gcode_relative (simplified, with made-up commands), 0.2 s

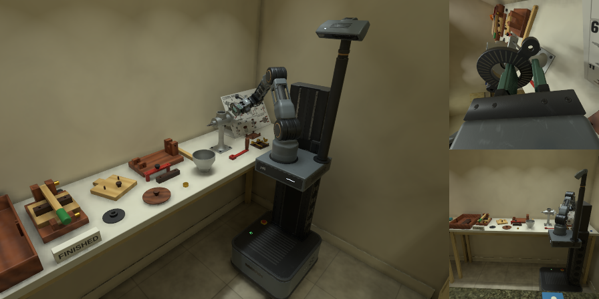R -30 -442 201, 91 -23 -34, -41 -49 -77, 29. Base. Camera 1231 642 745, -66 -61 -44, -69 73 2

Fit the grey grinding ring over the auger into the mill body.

G91 G1 X-0.5 Y5.5 Z-10.6 A-4.9 B-4.7 C4.2 S0.0
